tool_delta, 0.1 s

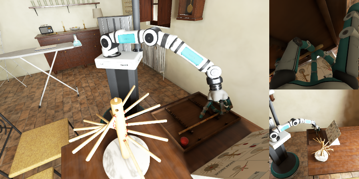R 466 567 559, 20 89 -41, 39 -46 -80, 7, tips 0 -11 132, 110 -35 132, 7 10 133, -7 9 133, -112 -36 130. Base. Camera 589, -4 55 84, 100 7 0

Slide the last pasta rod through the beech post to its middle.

R500500500500500500493t500516485i495501505m490487486r510487486l506502505
